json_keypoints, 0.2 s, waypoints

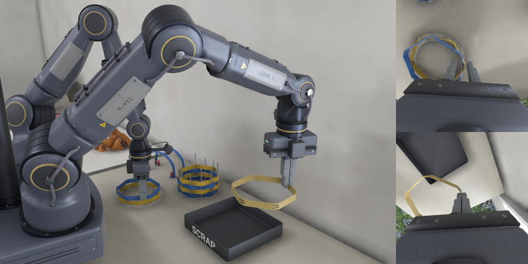R 548 -363 201, 0 0 -100, 94 -34 0, 0. L 340 51 43, 0 0 -100, -39 -92 0, 27. Base. Camera -23 -924 576, 48 82 -31, 86 -51 -1
{"right": {"points": [548.7, -362.9, 321.1, 538.6, -359.7, 201.1, 557.6, -366.6, 201.0]}, "left": {"points": [340.5, 51.6, 163.4, 331.1, 29.9, 43.5, 349.4, 72.7, 43.3]}, "base": [0.0, 0.0, 0.000]}

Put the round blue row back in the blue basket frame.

{"right": {"points": [548.6, -362.9, 320.9, 538.6, -359.8, 201.0, 557.4, -366.6, 200.9]}, "left": {"points": [340.1, 50.8, 157.4, 336.4, 42.1, 37.3, 344.1, 60.6, 37.4]}, "base": [0.1, 0.0, 0.000]}
